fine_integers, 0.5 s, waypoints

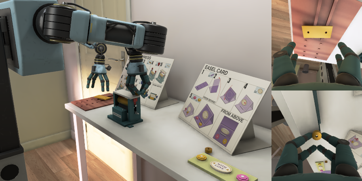R 456 -77 147, -2 -12 -99, 98 -18 0, 20, tips 19 -18 131, 19 18 131, -19 8 127, -19 -8 127. L 467 326 85, -18 -4 -98, 24 -97 0, 109, tips 19 62 131, 19 -63 131, -19 -63 131, -19 63 131. Base. Camera -228 -994 479, 57 78 -27, 80 -60 -3
45595,-7717,14718,23473,19659,-1457,1953,1890,-1762,13074,1857,1811,13074,-1857,817,12701,-1857,-761,12687,46661,32647,8549,30871,3711,-2946,10858,1903,6218,13092,1857,-6260,13103,-1857,-6298,13111,-1857,6283,13114,0,0,0

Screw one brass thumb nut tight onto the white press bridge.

44125,-6128,14743,31310,1164,-1956,399,1890,-662,12674,1857,212,12474,-1857,417,12601,-1857,-361,12587,46678,32671,8556,30855,3848,-2929,10867,1897,6240,13085,1857,-6251,13110,-1857,-6227,13096,-1857,6237,13076,42,1,1
